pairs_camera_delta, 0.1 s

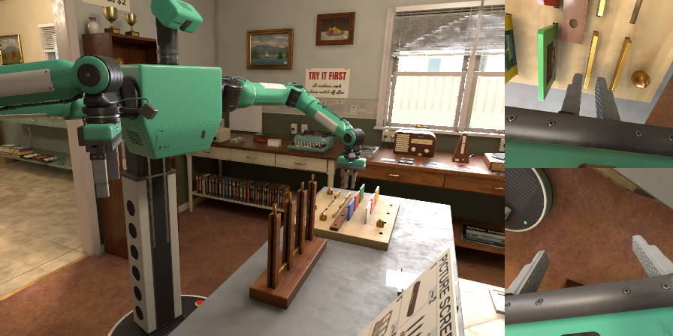R -290 28 702, -1 97 25, 20 25 -95, 110. L 418 74 1493, -1 97 25, -89 -12 44, 18. Base. Camera 527, 1 -97 -25

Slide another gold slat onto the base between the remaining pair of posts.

R: position x=+0 y=+0 z=+0 rotation rx=+0.1 ry=+0.0 rz=-0.1 | L: position x=+0 y=+0 z=-1 | base forward=+0 left=+0 turn_left=+0.0
